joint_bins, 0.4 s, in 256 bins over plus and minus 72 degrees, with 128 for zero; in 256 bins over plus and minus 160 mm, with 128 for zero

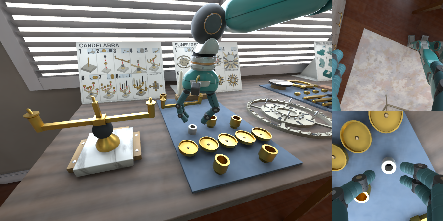R joints 65 79 -67 117 80 -74 17, 395 -300 68, 0 1 -100, 79 61 0, 37, tips 0 -28 146, 12 27 146, -12 27 147. L joints 88 137 -54 120 -55 102 -77, 221 468 396, 0 0 -100, 0 -100 0, 126, tips 0 75 145, 12 -74 147, -12 -74 147. Torso joints 464. Base. Head -34 30. Camera 182 -51 276, 72 -48 -50, -56 -83 0

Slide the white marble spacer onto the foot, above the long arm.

127 128 127 127 127 130 125 75 128 128 128 128 128 128 128 128 128 128 128 128 128 128 128 128 255 128 128 128 128 128 128 128 128 128 128 128 128 128 128 128
